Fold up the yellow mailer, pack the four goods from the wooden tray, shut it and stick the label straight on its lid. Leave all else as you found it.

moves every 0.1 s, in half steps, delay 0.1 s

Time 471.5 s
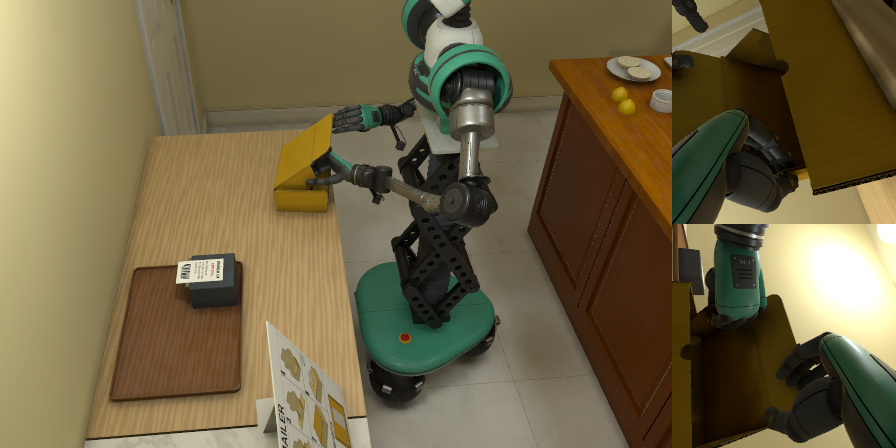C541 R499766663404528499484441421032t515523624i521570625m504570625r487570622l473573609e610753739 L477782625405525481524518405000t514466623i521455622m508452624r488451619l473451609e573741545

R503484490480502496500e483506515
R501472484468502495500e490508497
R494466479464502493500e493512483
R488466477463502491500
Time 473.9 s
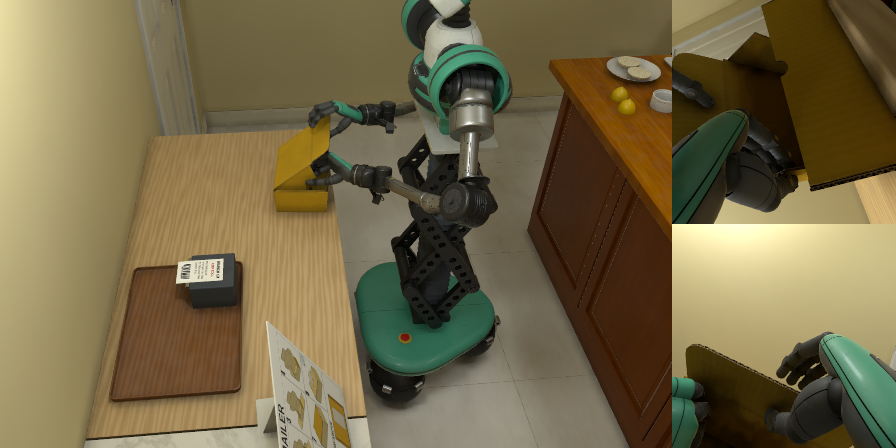C541 R484758649420548465450413494036t515521624i521572625m504572625r487573622l473575609e594766728 L477782625405525480525518405000t514466624i520455622m504452625r488451619l474451608e573741545

Rt500505500i500497500m500496500r500496500l500496500
Rt500510500i500492500m500491500r500490500l500490500 Lt508467484l499500500
Rt500512500i500489500m500488500r500488500l500488500
Rt500499500i500490500m500495500r500494500l500495500
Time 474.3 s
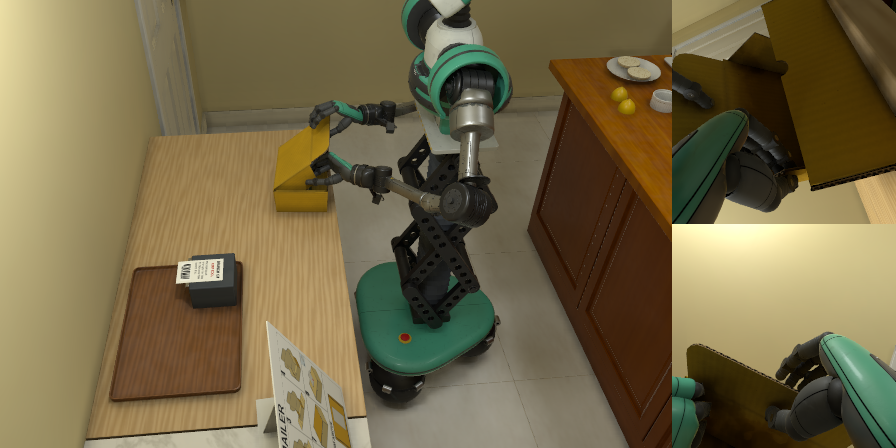C541 R485758649420548465450413494026t515526625i521567625m504566625r487566622l473568609e594766728 L477782625405525480525518405000t514466624i520455622m504452625r488451619l473450609e573741545

Ri500496500m500495500r500496500l500496500
Rt500505499i500501500m500499500r500496500l500496500
Rt502519496i500497499m500496499r500498500l500498500
Rt503532489i500489496m500494497r500497500l500497500
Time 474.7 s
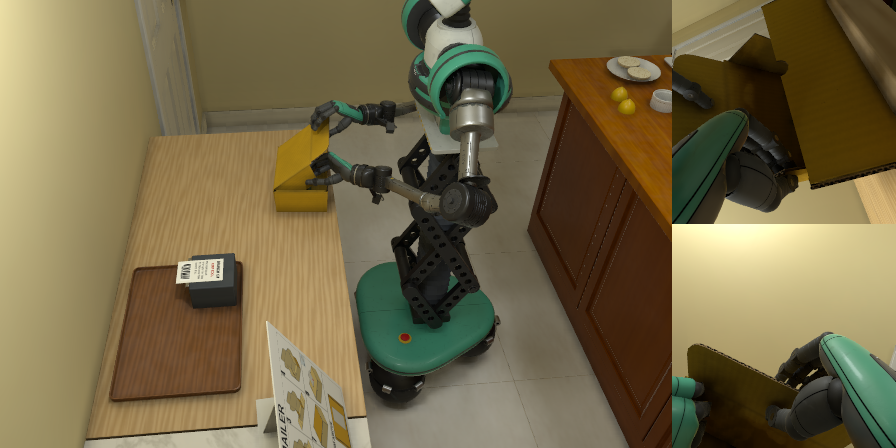C541 R485758649420548465450413494020t515526625i521562625m504561625r487560622l473562609e594766728 L477782625405525480525518405000t514466624i520455622m504452625r488451619l473450609e573741545

Rt505541480i499481492m500491495
Rt504528485i499487494m500494497
R500498500500500498500t504524486i499485493m501494497
R500498502e498500502
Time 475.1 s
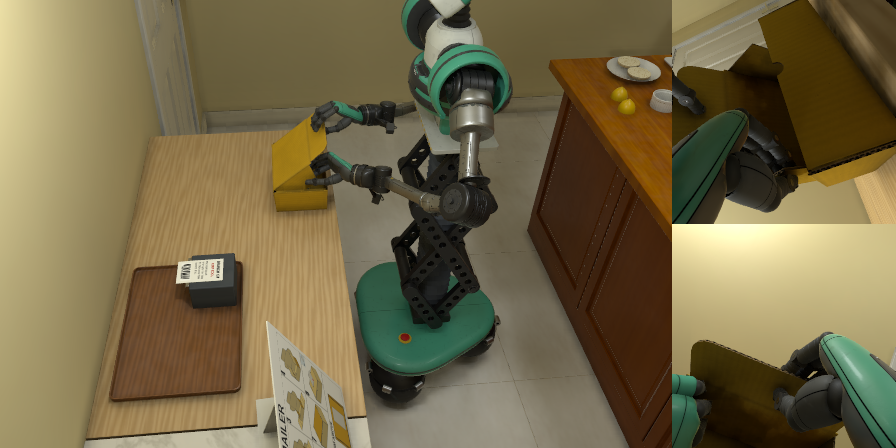C541 R485758649420548465450413494000t516545620i520557623m504557623r487558622l473560609e594766728 L477782624405525480525518405000t514466624i520455622m504452625r488451619l473450609e573741545

R500496502500500496500t504525486i500482492m501491497r500497500l500497500e491502509
R498496500500500496500e487502511
R498496500500500496500t504526486i500481492m500490496l500497500e489502507
R500498500t503527485r501493497
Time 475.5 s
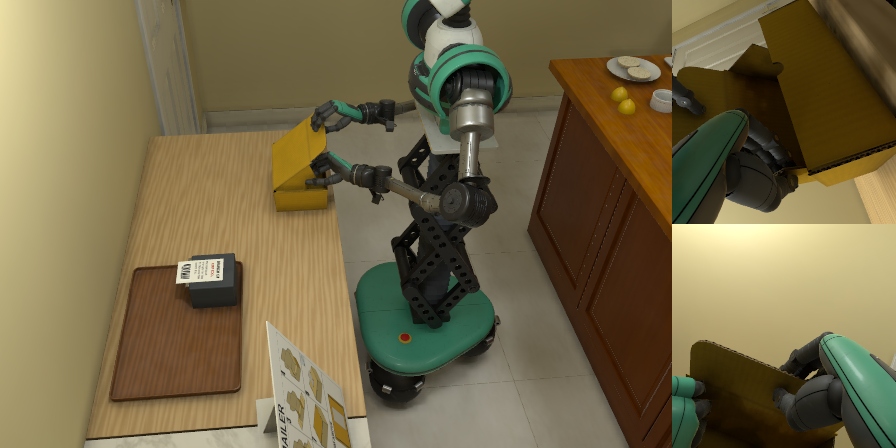C541 R484757649421551465448415494000t516544620i521556623m505556624r487556622l473558609e593766729 L477782624405525480525518405000t514466624i520455622m504452625r488451619l473450609e573741545

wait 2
Lt507470487i498519488m500506497
Lt503486496i499509495m500503499r500502499
Lt500501500i500499500m501500500r500499500
Rt504528484r501495498l501498499 Lm500499500l500499500
